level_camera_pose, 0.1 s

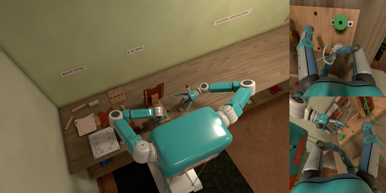R 222 1249 731, -86 35 -37, 32 94 13, 0, tips 0 -6 112, 75 0 121, 0 7 112, -76 0 122. L 43 1337 636, 5 97 24, 96 3 -29, 0, tips 0 6 111, 75 0 122, 0 -7 111, -76 0 122. Base. Camera 1379, -4 84 54, 100 5 0
R555812433414535463532594513000t500500500i500500500m500500500r500500500 L511834409505597524596503471000t500500500i500500500m500500500r500500500 B500500500

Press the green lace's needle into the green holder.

R556812433414535463532594514000t500508494m500487490r500500501 Lt500497498m500506497
